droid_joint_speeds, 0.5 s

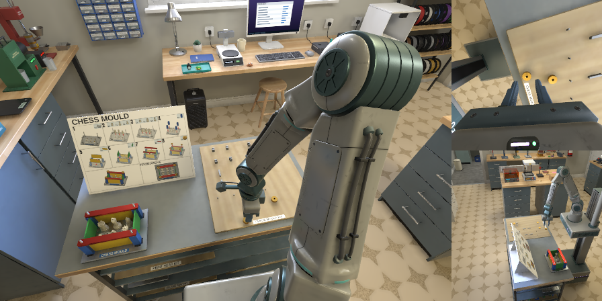R joints 28 26 33 142 -44 22 -39, 368 8 69, 0 -1 -100, 99 -11 0, 35. Torso joints 593. Base. Camera 4 138 747, 70 -10 -71, -15 -99 0

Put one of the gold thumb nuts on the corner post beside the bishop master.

[-0.42, 0.17, -0.46, 0.01, -0.39, -0.28, 0.40, 0.68, 0.000, 0.000, 0.000, 0.000]
